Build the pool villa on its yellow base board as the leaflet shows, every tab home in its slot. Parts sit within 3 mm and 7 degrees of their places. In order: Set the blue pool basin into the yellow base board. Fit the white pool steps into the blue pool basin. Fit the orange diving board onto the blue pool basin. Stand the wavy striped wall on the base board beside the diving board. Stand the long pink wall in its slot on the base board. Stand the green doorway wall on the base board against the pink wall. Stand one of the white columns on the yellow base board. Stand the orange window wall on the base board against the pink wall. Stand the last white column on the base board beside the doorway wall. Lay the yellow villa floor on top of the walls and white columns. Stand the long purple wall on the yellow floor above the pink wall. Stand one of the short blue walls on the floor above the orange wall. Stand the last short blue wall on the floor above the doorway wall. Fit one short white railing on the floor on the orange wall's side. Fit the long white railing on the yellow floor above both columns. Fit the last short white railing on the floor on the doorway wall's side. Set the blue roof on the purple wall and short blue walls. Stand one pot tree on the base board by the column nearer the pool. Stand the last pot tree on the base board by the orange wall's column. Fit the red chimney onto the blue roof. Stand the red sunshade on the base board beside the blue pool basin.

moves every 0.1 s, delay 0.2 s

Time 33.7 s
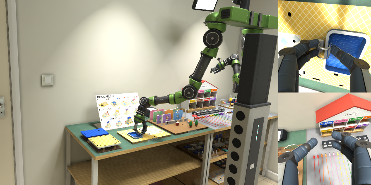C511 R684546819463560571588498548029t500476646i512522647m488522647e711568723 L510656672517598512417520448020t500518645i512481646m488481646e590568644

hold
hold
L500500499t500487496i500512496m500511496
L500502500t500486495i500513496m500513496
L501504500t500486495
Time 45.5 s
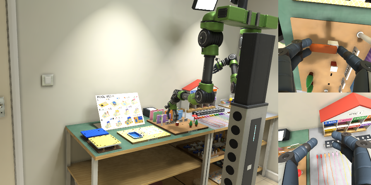C511 R676546814463560571588498548029t500476646i512522647m488522647e704568718 L572643720503600496446505584051t500534645i512466647m488465647e609572627

B502565498
B502568498
B502571498
B501572498
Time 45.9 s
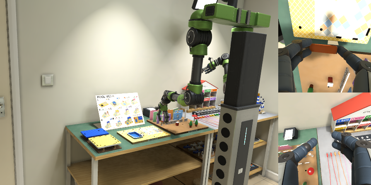C511 R655546800463560571588498547029t500476646i512522647m488522647e684568705 L551643706503600496447505584051t500534645i512466647m488465647e589572615

B501572498
B502569498
B502565498
B501559498
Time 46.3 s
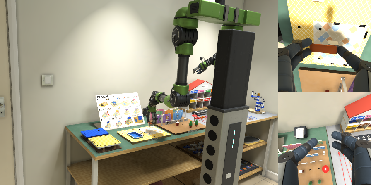C511 R630546784464560571588498547029t500476646i512522647m488522647e660568690 L526643691503600496447505585051t500534645i512466647m488465647e564572599

B501552498
B501544499
B501535499
B501525499
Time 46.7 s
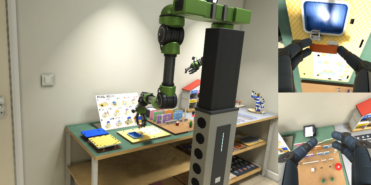C511 R611545771464560571589498546029t500476646i512522647m488522647e639568676 L506643679503600496448505585051t500534645i512466647m488465647e542572587

B501515499
hold
hold
hold
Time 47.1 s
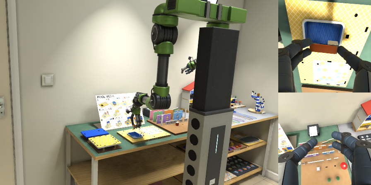C511 R603545767465560572589498546029t500476646i512522647m488522647e629568670 L498643674503600496448505585051t500534645i512466647m488465647e532572581

hold
hold
hold
hold
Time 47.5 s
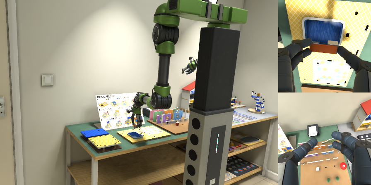C511 R605546768464560571589498546029t500476646i512522647m488522647e629568670 L499643675503600496448505585051t500534645i512466647m488465647e532572581

hold
hold
hold
L494505506
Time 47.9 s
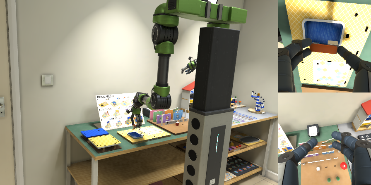C511 R604546767464560571589498546029t500476646i512522647m488522647e629568670 L499643675503600496448505585051t500534645i512466647m488465647e532572581

L487510513500499500500
L479516521
L476519525
L479521522500499500500
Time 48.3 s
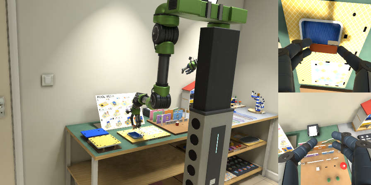C511 R604546767464560571589498546029t500476646i512522647m488522647e629568670 L497645677503600496447505585051t500534645i512466647m488465647e532572583

L484521516
L491515508
L496509503
hold
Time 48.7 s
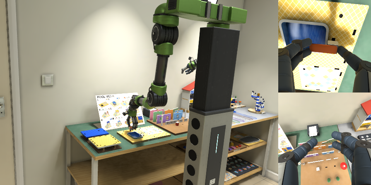C511 R604546767464560571589498546029t500476646i512522647m488522647e629568670 L491651684503600495447506584051t500534645i512466647m488465647e528572593

hold
hold
hold
L499501499499501499500
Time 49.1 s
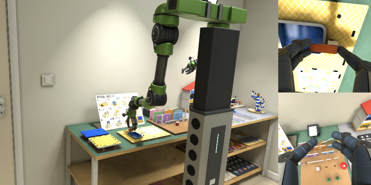C511 R604546767464560571589498546029t500476646i512522647m488522647e629568670 L490653685503600496447505584051t500534645i512466647m488465647e527571595

L498503499
L498503499499501499500
hold
L500502499
L500503499
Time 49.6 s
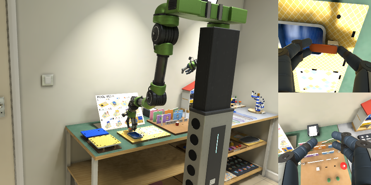C511 R604546767464560571589498546029t500476646i512522647m488522647e629568670 L490653685504600494447507585051t500534645i512466647m488465647e527571596

L500503499
hold
hold
hold
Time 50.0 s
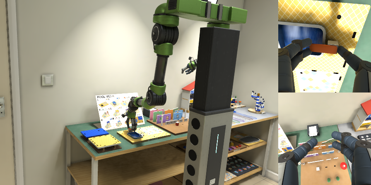C511 R604546767464560571589498546029t500476646i512522647m488522647e629568670 L490654685504600494447507585051t500534645i512466647m488465647e527571596

L500501499
hold
hold
hold
hold
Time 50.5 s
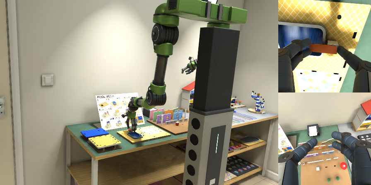C511 R604546767464560571589498546029t500476646i512522647m488522647e629568670 L490655685504600494447507585051t500534645i512466647m488465647e526571596

hold
L500501499t500488498i500510499m500511498
L500503499i500511498
L500506499t500487497m500512497
L500507499
L500506499
hold
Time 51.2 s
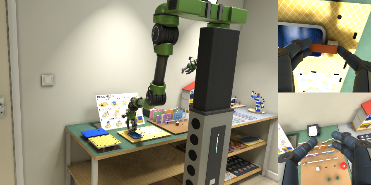C511 R604546767464560571589498546029t500476646i512522647m488522647e629568670 L490656685504600494447507585050t500533645i512466647m488466646e526571596

hold
L500501498
hold
hold
